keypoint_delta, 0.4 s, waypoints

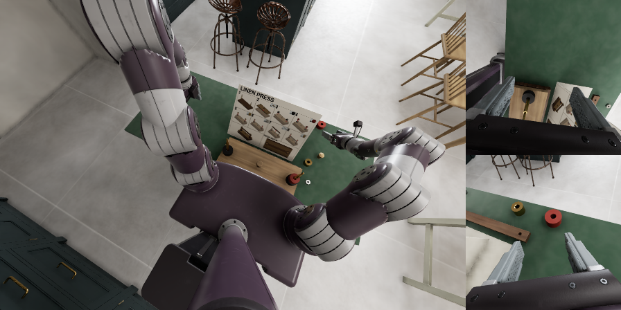R 531 739 412, -5 68 73, 100 0 6, 69. L -178 547 442, 0 100 1, 44 0 90, 92. Base. Camera 857, 0 93 36, 100 0 0

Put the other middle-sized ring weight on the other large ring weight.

R510536608526499513526497488 L500500500499500500499500500 B500500500
